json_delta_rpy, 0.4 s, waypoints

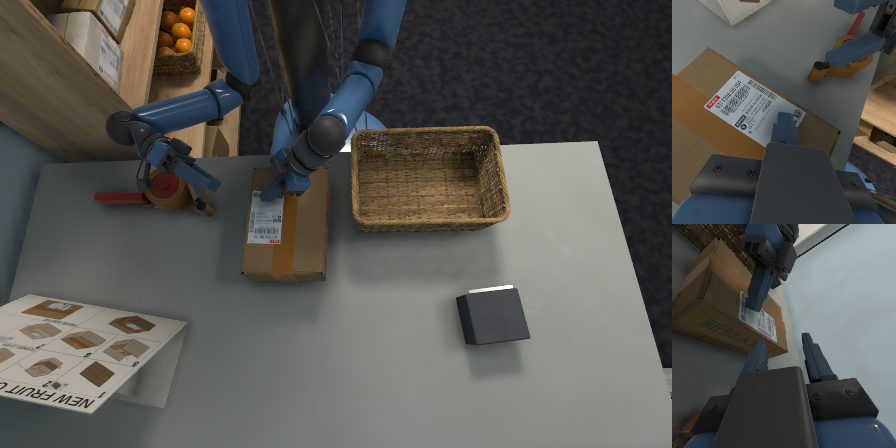R 368 -412 178, 84 52 -16, 30 -18 94, 50. L 426 -308 123, -4 -72 -70, -100 6 -1, 0. Base. Camera 782 -275 879, -28 10 -95, 43 90 -3

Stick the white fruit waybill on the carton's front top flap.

{"right": {"position": {"x": 0.2, "y": -0.7, "z": -0.6}, "rotation": {"roll": -0.2, "pitch": -0.3, "yaw": 0.6}}, "left": {"position": {"x": 0.1, "y": 2.9, "z": 8.8}, "rotation": {"roll": 0.7, "pitch": 0.4, "yaw": -0.6}, "grip": 0.43}}
